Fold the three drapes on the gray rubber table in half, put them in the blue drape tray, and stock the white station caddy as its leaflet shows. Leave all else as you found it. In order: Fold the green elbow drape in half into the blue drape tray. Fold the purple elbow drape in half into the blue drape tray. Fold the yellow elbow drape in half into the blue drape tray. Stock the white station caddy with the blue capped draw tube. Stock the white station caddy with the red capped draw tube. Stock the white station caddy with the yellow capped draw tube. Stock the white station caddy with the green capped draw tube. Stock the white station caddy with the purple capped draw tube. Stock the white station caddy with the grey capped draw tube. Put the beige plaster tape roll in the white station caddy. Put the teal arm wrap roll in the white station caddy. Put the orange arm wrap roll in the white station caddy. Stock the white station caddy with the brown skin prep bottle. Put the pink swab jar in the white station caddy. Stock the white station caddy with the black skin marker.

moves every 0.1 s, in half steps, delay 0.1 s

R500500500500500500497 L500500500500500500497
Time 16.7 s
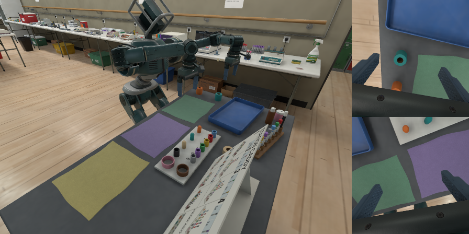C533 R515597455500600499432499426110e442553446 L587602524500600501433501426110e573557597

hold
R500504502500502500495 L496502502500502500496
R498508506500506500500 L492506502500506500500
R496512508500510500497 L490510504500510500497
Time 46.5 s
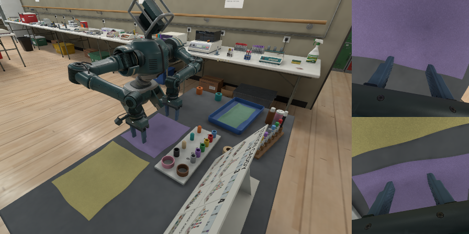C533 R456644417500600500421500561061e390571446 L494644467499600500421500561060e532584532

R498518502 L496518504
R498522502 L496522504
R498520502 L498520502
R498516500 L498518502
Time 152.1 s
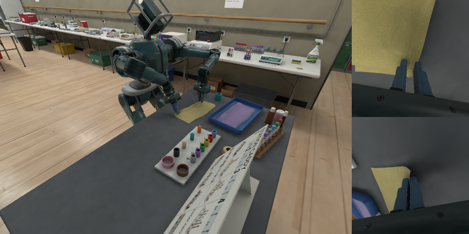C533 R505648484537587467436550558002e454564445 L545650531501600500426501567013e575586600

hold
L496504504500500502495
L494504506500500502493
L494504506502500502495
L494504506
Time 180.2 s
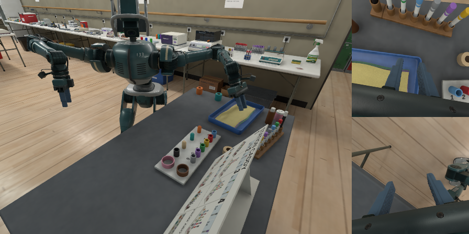C533 R365609442498598482474517595060e312551503 L588617448534587464427500431027e567567543

L502500504500498500500
L502500502 B500500499
hold
hold
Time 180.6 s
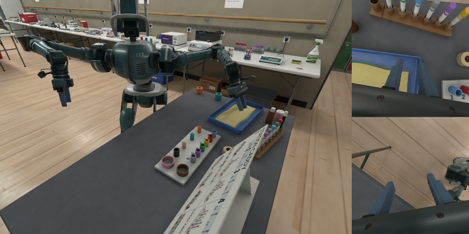C533 R364609443498598482475517595060e312551504 L588617447534587464427500431027e567567543

hold
L502500498
L504502496
L508502492
L512504488
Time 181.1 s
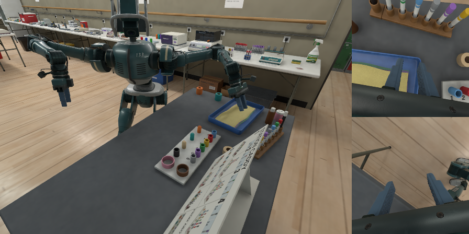C533 R364609443498598482475517595060e312551505 L589618447534587464427500431027e567567543

L514504486
L516504484
L521504481
L523506479
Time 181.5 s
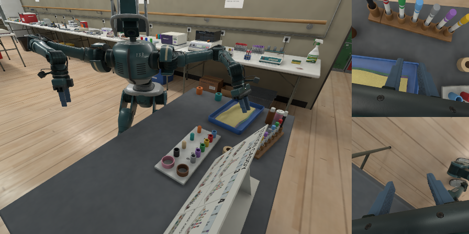C533 R364609443498598482475517595060e312551505 L592618443534587464427500431027e568568539

L525508477
L525508475
L527506475
L529506475
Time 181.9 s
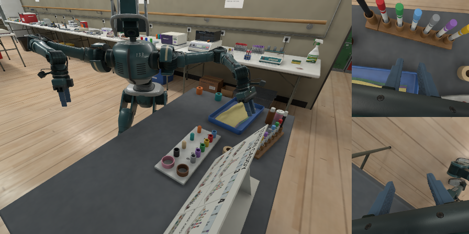C533 R364609443498598482475517595060e312551505 L597620439534587464427500431027e569569534

L529506473
L527508473
L527508475
L527506477
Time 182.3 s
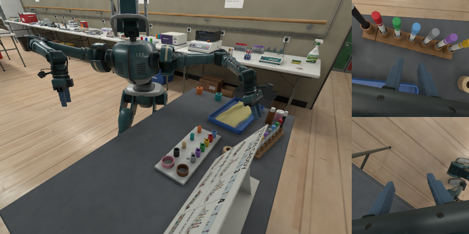C533 R364609443498598482475517595060e312551505 L604622432534587464427500431027e569572527

L525506477
L523506479500498498500
L521506481
L519504483
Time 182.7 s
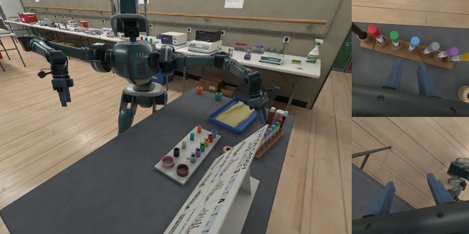C533 R364609443498598482475517595060e312551505 L609623427534587464428500431027e569574520

L514504484
L512502488
L508502492
L506500496
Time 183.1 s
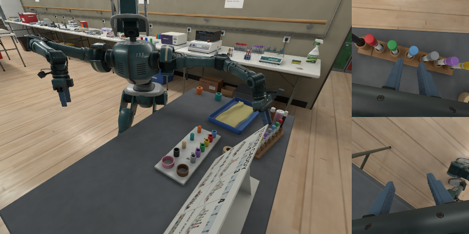C533 R364609443498598482475517595060e312551505 L612624424535587464428500431027e569576515

L502500496
hold
L500500500
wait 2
L502502498
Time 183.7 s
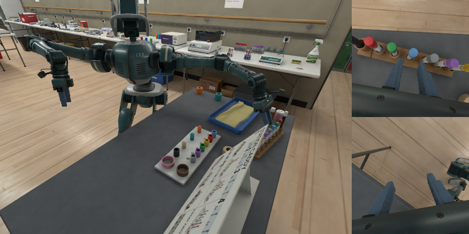C533 R364609443498598482475517595060e312551505 L613624423535587464428500431027e569576514

L502506498
L502510496
L504510494
L504512492
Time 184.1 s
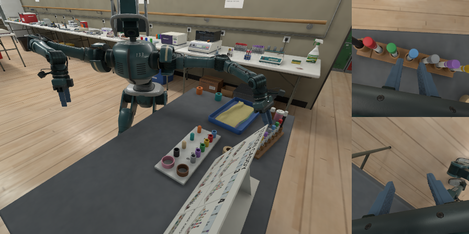C533 R364609443498598482475517595060e312551505 L613625423535587464428500431027e569576514

L504514494
L504514494
L506512494
L506514494
